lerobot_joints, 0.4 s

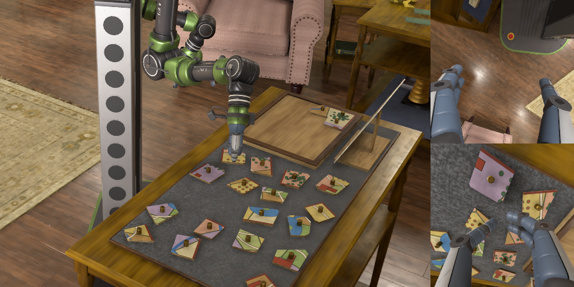R joints 44 -14 126 -28 -84 -136, 279 -480 871, 0 1 -100, 3 100 1, 15, tips 0 -16 146, 12 16 147, -12 16 147. L joints 0 -46 122 0 -107 0, 128 221 739, 16 0 -99, -99 0 -16, 126, tips 0 75 145, 12 -74 147, -12 -74 147. Torso joints 634. Base. Camera 217 -2001 1826, 0 85 -52, 100 3 6
{"right_j1.pos": 43.6, "right_j2.pos": -13.9, "right_j3.pos": 125.8, "right_j4.pos": -28.3, "right_j5.pos": -84.2, "right_j6.pos": -135.8, "right_grip.pos": 12, "right_thumb_x.pos": 0.0, "right_thumb_y.pos": -16.4, "right_thumb_z.pos": 145.8, "right_index_x.pos": 11.5, "right_index_y.pos": 16.0, "right_index_z.pos": 146.8, "right_middle_x.pos": -11.5, "right_middle_y.pos": 16.1, "right_middle_z.pos": 146.9, "left_j1.pos": 0.0, "left_j2.pos": -45.8, "left_j3.pos": 122.3, "left_j4.pos": 0.0, "left_j5.pos": -107.2, "left_j6.pos": -0.1, "left_grip.pos": 100, "left_thumb_x.pos": 0.0, "left_thumb_y.pos": 75.2, "left_thumb_z.pos": 145.4, "left_index_x.pos": 11.5, "left_index_y.pos": -74.1, "left_index_z.pos": 146.5, "left_middle_x.pos": -11.5, "left_middle_y.pos": -74.1, "left_middle_z.pos": 146.5, "t1.pos": 633.6, "forward.pos": 0.0, "left.pos": 0.0, "turn_left.pos": 0.0}

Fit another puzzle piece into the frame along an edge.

{"right_j1.pos": 68.4, "right_j2.pos": -6.6, "right_j3.pos": 118.6, "right_j4.pos": -17.5, "right_j5.pos": -76.3, "right_j6.pos": -154.2, "right_grip.pos": 12, "right_thumb_x.pos": 0.0, "right_thumb_y.pos": -16.4, "right_thumb_z.pos": 145.7, "right_index_x.pos": 11.5, "right_index_y.pos": 16.5, "right_index_z.pos": 146.9, "right_middle_x.pos": -11.5, "right_middle_y.pos": 16.6, "right_middle_z.pos": 146.8, "left_j1.pos": -0.1, "left_j2.pos": -45.8, "left_j3.pos": 122.3, "left_j4.pos": 0.1, "left_j5.pos": -107.2, "left_j6.pos": 0.1, "left_grip.pos": 100, "left_thumb_x.pos": 0.0, "left_thumb_y.pos": 75.2, "left_thumb_z.pos": 145.4, "left_index_x.pos": 11.5, "left_index_y.pos": -74.1, "left_index_z.pos": 146.5, "left_middle_x.pos": -11.5, "left_middle_y.pos": -74.1, "left_middle_z.pos": 146.5, "t1.pos": 633.6, "forward.pos": -0.1, "left.pos": -0.3, "turn_left.pos": 0.0}
